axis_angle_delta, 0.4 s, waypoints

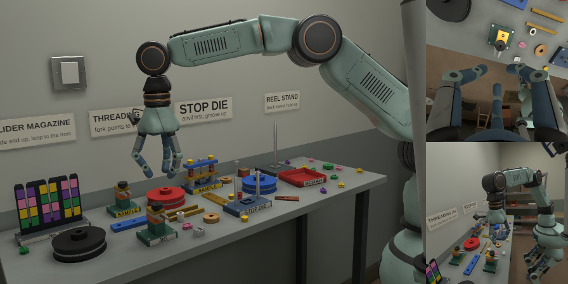R 413 441 186, 0 1 -100, -41 -91 -1, 40, tips 0 -28 147, 25 14 147, -24 14 147. Base. Camera -243 922 414, 70 -69 -20, -71 -70 -4

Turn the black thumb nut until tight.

position: -0.8 0.1 0.5; rotation: -0.36 0.93 -0.04 0.2; gripper: 4.0; thumb: 0.0 0.0 0.0; index: 0.0 0.0 0.0; middle: 0.0 0.1 0.0
base: 0.0 0.0 0.0
